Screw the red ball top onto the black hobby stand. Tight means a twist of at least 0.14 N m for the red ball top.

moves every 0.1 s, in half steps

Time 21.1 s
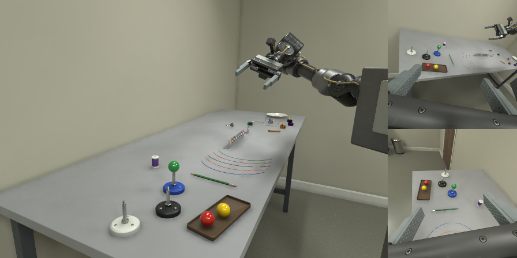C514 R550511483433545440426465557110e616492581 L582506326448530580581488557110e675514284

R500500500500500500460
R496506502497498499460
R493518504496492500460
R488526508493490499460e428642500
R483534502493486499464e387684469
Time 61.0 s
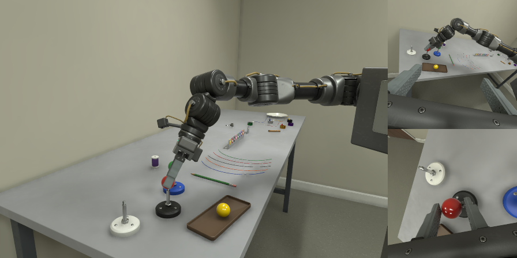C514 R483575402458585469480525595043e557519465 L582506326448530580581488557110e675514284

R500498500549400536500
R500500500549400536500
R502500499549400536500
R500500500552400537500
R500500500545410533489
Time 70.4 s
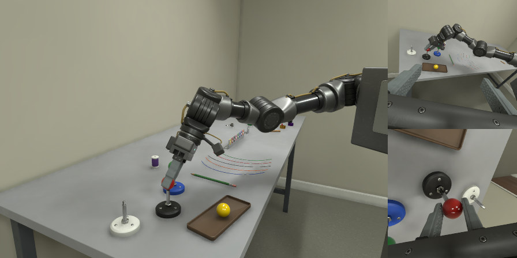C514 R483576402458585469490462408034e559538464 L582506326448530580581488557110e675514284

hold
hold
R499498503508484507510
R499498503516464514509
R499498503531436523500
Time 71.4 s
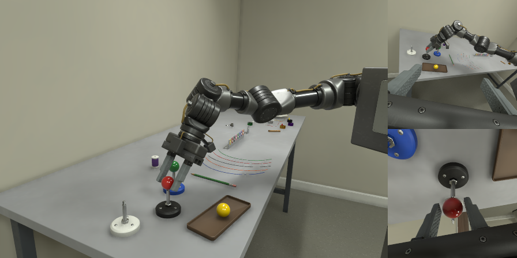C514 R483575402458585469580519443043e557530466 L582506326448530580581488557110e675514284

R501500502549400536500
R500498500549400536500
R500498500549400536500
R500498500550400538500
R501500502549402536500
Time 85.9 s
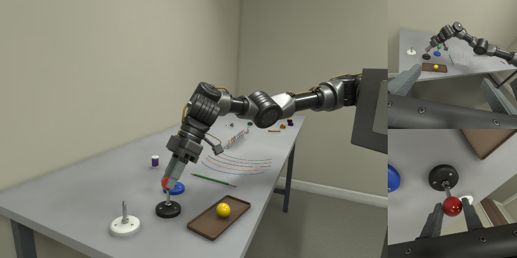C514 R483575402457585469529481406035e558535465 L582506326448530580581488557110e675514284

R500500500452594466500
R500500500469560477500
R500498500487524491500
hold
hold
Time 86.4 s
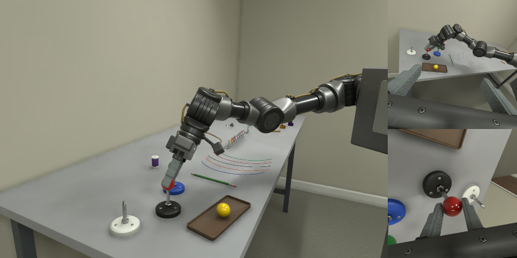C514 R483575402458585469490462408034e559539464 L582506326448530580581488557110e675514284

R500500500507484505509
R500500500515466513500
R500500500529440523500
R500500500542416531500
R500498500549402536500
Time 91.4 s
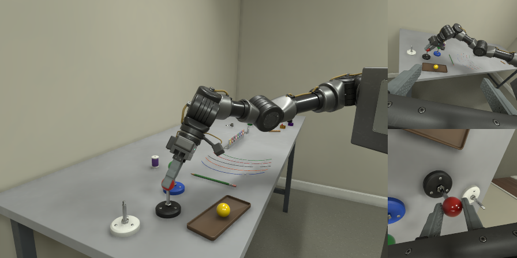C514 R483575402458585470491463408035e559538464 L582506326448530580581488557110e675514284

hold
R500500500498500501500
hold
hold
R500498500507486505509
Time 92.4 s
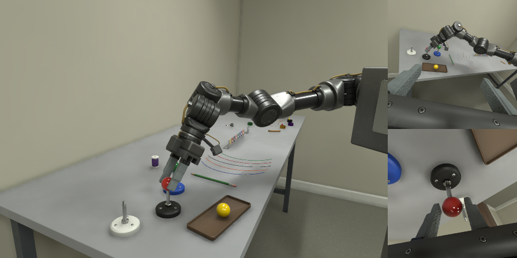C514 R483575402457585469556498417043e558533466 L582506326448530580581488557110e675514284

R501500502551400535500
R500498500549400536500
R500500500549402536500
R500498500549400536500
R501500502549400536500
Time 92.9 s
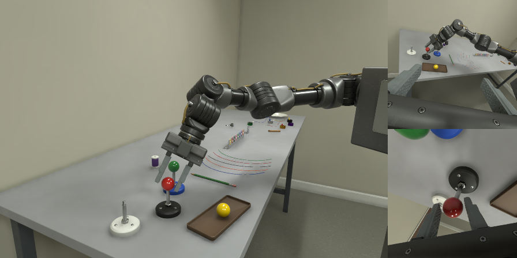C514 R483575402458585468590544499043e557527466 L582506326448530580581488557110e675514284

R501500502549400536500
R501500502549402536500
R500498500550400538500
R500498500550400538500
R502500499552400537500
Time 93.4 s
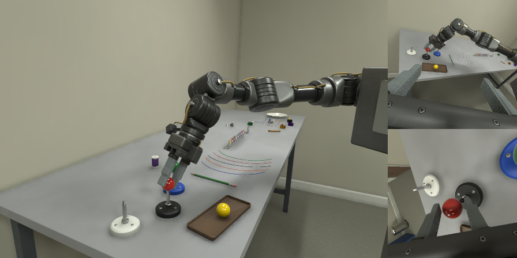C514 R483576402458585468534547581043e557522466 L582506326448530580581488557110e675514284

R500500500549402536500
R502500499549402536500
R500500500549400536500
R500500500551400535500
R500500500551400535500
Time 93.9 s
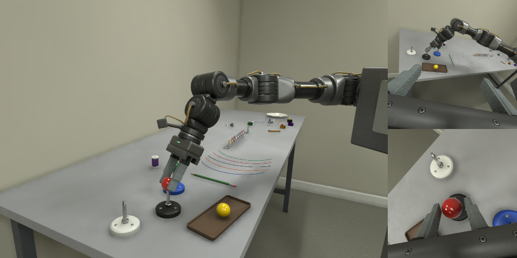C514 R483576402458585469446504584043e557518465 L582506326448530580581488557110e675514284

R500498500549402536500
R501500502549400536500
R499500503545410533489
R501500502521454516500
R500498500496506497500
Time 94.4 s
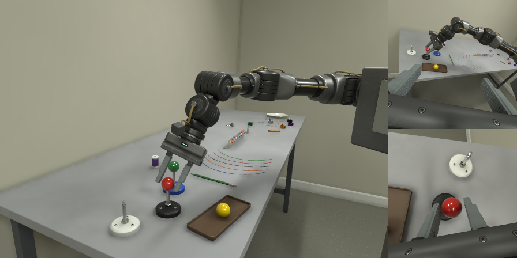C514 R483576402458585469411467531036e557514465 L582506326448530580581488557110e675514284

R500500500472556480500
R500500500458584469500
R498500501451598464500
R498500501448600463497
R498500501448602463500
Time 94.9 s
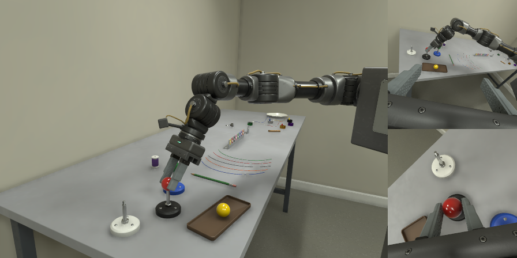C514 R483575402458585469456511589035e557517465 L582506326448530580581488557110e675514284

R500500500448602463500
R500500500448600463500
R500500500449600465500
R500500500449598465500
R500498500449600465500
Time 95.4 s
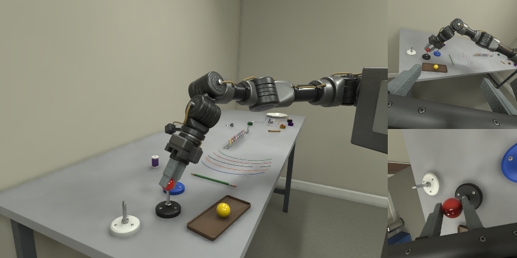C514 R483576402458585469546550573035e557522465 L582506326448530580581488557110e675514284

R500498500448600463500
R500498500448600463500
R500498500449600465500
R498498501451600464500
R498498501450600462500
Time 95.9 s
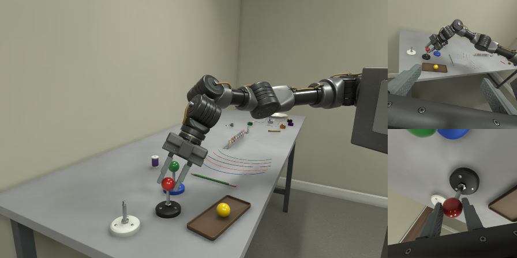C514 R483576402458585469591540485035e557527466 L582506326448530580581488557110e675514284

R498498501448600463500
R498500501449600465500
R498500501449600465500
R498502501450600462500
R498500501448598463500
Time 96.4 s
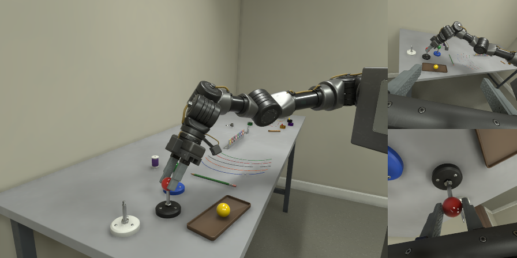C514 R483575402458585469546491412035e558533466 L582506326448530580581488557110e675514284

R498500501448600463500
R500502500452594466500
R500500500469560477500
R500498500488524493500
hold
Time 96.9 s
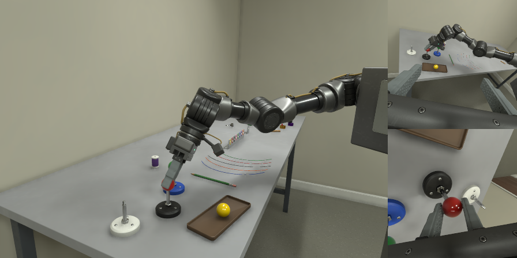C514 R483576402458585469491463408035e559539464 L582506326448530580581488557110e675514284

hold
hold
R501498502
R501498502504492503509
R501498502510480506500
R500498500521454516500
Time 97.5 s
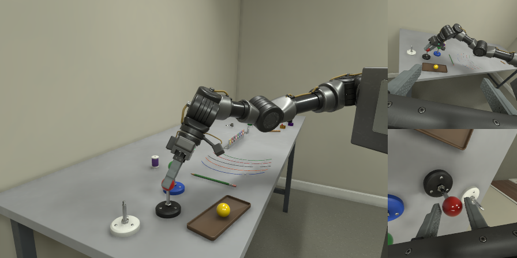C514 R483575402458585469501467406043e559538465 L582506326448530580581488557110e675514284

R500500500536426527500
R500500500545408533500
R500500500549402536500
R500500500549400536500
R501500502549400536500
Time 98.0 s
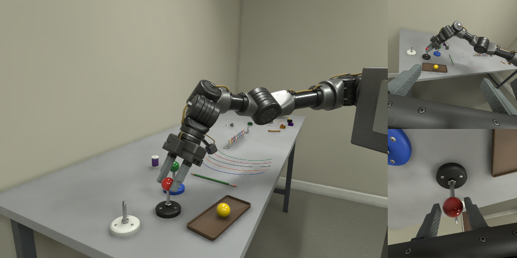C514 R483576402458585469575514435043e557532466 L582506326448530580581488557110e675514284

R503498501549400536500
R502500499552400537500
R500500500552400537500
R500500500549402536500
R501498502549402536500
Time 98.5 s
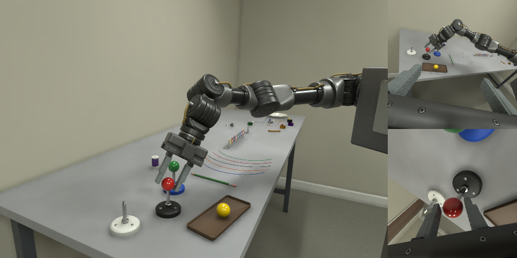C514 R483576402457585469582551527043e557526466 L582506326448530580581488557110e675514284

R501500502549402536500
R500498500549400536500
R500498500549400536500
R500500500537428526489
R500500500511480508500
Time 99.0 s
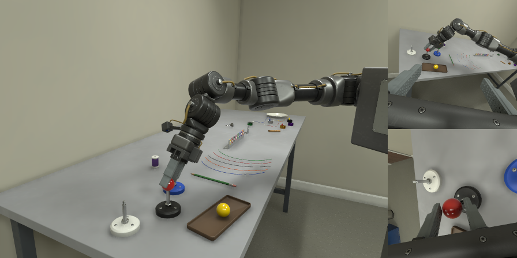C514 R483576402458585469524544587041e557521465 L582506326448530580581488557110e675514284

R502500499483534488500
R500500500463572474500
R500498500454592465500
R500498500450600462497
R500498500449600465500
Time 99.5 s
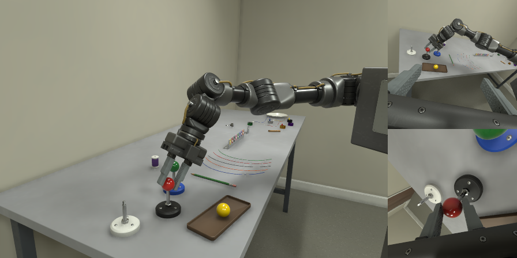C514 R483576402458585469579551534035e557524465 L582506326448530580581488557110e675514284

R498498501449602465500
R498498501448602463500
R498500501450602462500
R498500501451600464500
R498500501451600464500
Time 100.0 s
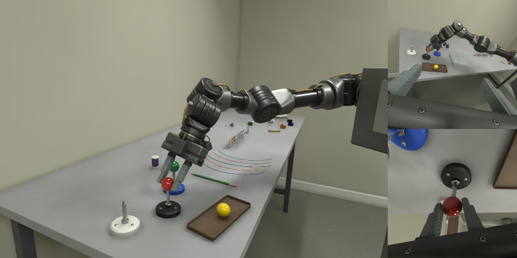C514 R483575402457585469579518441035e557530466 L582506326448530580581488557110e675514284

R499500503448600463500
R499500503449600465500
R499500503451600464500e505526497
R498500501450602462500
R500502500459580471500
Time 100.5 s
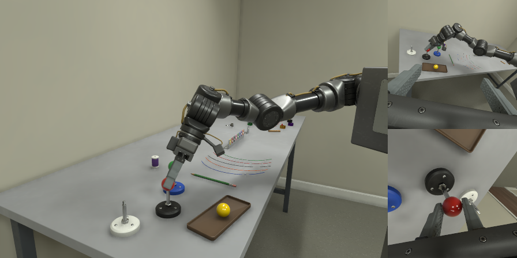C514 R483575402458585470502467405035e559537465 L582506326448530580581488557110e675514284

R500500500477542485500
hold
R498500501
hold
R498500501501500502492
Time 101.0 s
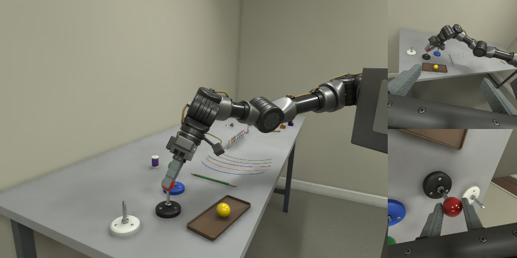C514 R483576402458585469491462408034e559539465 L582506326448530580581488557110e675514284

hold
R498500501500500500500
R498500501500500500504
R498500501500502500500
R498500501500510500500
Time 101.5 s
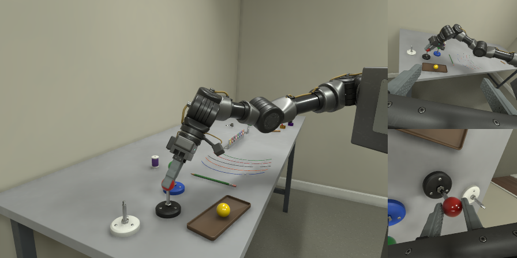C514 R483576402458585469491462408034e559539465 L582506326448530580581488557110e675514284

R498500501500520500500
R498500501500528500500
R498500501500528500500
R498500501500528500500
R498500501500528500500
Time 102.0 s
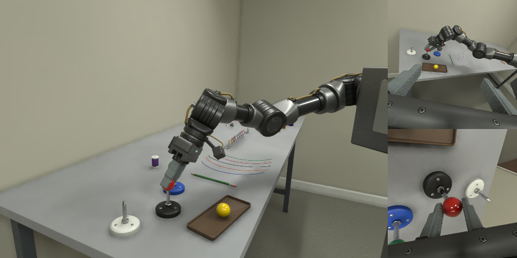C514 R483576402452585479471462412034e561541462 L582506326448530580581488557110e675514284

R498500501500524500500
R498500501498520501500
hold
R498500501500506500500
hold
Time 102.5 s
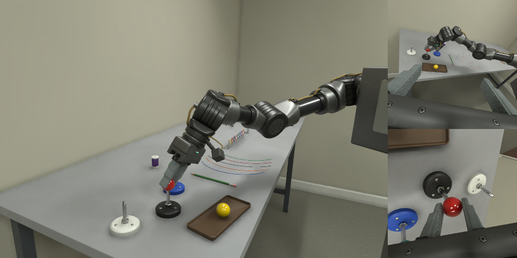C514 R483576403450585484462462416034e561542461 L582506326448530580581488557110e675514284

hold
R498500501500502500514
hold
hold
hold
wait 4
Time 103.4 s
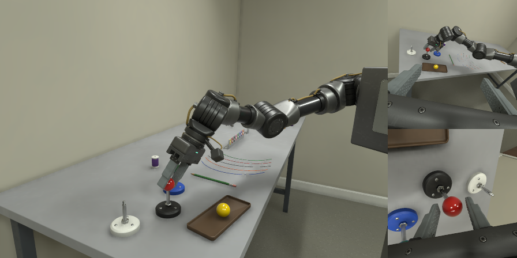C514 R483576403450585485461462416048e561542461 L582506326448530580581488557110e675514284

hold
hold
R510482502500500500522
R523464506e501500497
R538442510e504500489
R549426514e513502471
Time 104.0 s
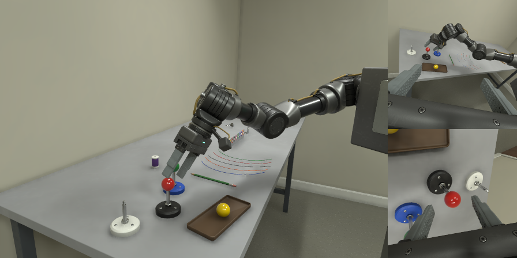C514 R488567404450585485461462416070e562543460 L582506326448530580581488557110e675514284

R553418516e529512446
R554422518500500500500e547522423
R550438520e550528424
R544452521504502498500e544536449
R536462518e530546483
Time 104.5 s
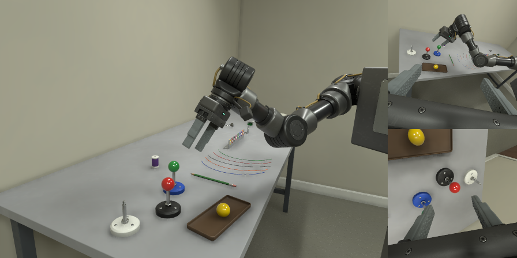C514 R500550409450585485461462416070e572548445 L582506326448530580581488557110e675514284

R529468514e512546510
R525474510e499540530
R515484504e495524527
hold
R502500499498500501500
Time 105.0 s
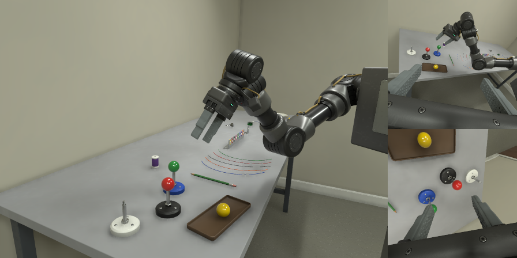C514 R504546410450585485461462416070e573556449 L582506326448530580581488557110e675514284

hold
hold
hold
hold
hold
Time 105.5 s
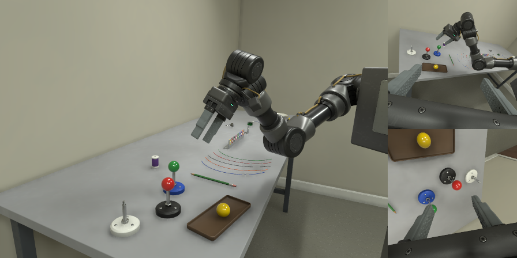C514 R505546410449585485461462416070e573557449 L582506326448530580581488557110e675514284

hold
hold
hold
hold
hold
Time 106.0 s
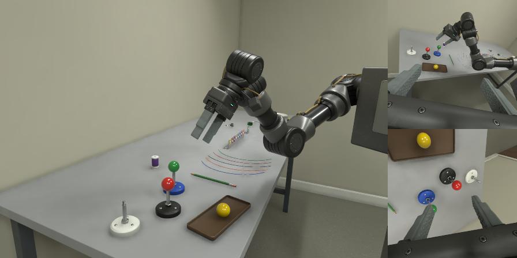C514 R505546410449585485461462416070e573557449 L582506326448530580581488557110e675514284

done
